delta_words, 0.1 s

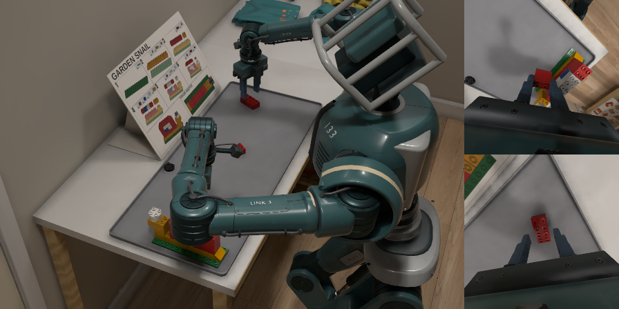R 53 1132 1633, 0 100 -1, 75 0 66, 46. L -80 1060 1074, -2 100 0, -3 0 -100, 30. Base. Camera 1188, 0 65 76, 100 1 0

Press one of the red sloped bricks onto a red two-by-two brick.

R right 0 tipaway 0 L right 13 up 3 near 54 tipnear 1 cw 15 tipright 1 close 12 B500500500
